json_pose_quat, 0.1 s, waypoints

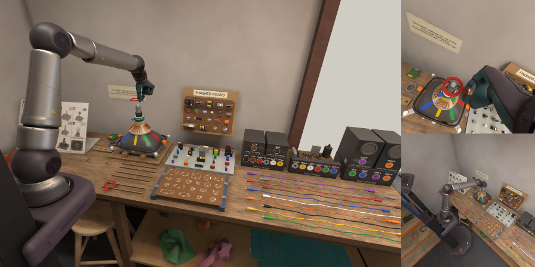R 663 -36 341, 1 21 -98, 100 -7 0, 2, tips 16 34 124, 16 57 125, 7 45 62, -10 43 56, -22 42 51. Base. Camera -336 -544 708, 87 16 -46, 20 -98 3
{"arm": {"position": [0.663, -0.036, 0.341], "rotation": [0.072, -0.728, -0.677, -0.074], "gripper": 0.002, "thumb": [0.016, 0.034, 0.124], "index": [0.016, 0.057, 0.125], "middle": [0.007, 0.045, 0.062], "ring": [-0.010, 0.043, 0.056], "little": [-0.022, 0.042, 0.051]}, "base": [0.000, 0.000, 0.000]}

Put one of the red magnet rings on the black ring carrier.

{"arm": {"position": [0.686, -0.036, 0.325], "rotation": [0.076, -0.691, -0.715, -0.075], "gripper": 0.001, "thumb": [0.018, 0.056, 0.116], "index": [0.020, 0.036, 0.116], "middle": [0.006, 0.045, 0.063], "ring": [-0.010, 0.044, 0.055], "little": [-0.021, 0.041, 0.051]}, "base": [0.000, -0.001, 0.000]}
